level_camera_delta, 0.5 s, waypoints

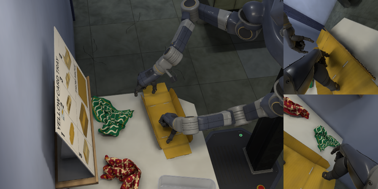R 31 1406 1116, -8 100 -3, -95 -8 -30, 47, tips 17 4 125, 15 90 125, 6 43 74, -10 40 66, -21 39 60. L 130 1472 950, -36 93 -5, 16 1 -99, 72, tips 11 12 122, 15 -106 124, 6 -44 75, -10 -40 67, -22 -39 60. Base. Camera 1484, 1 79 62, 100 -1 0

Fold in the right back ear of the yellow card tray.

R492501512499500504501t499499500i500500500m500500500r500500500l500500499 L500522497497499496485t509496502i505514504m500500500r500500500l500500501 B500500500
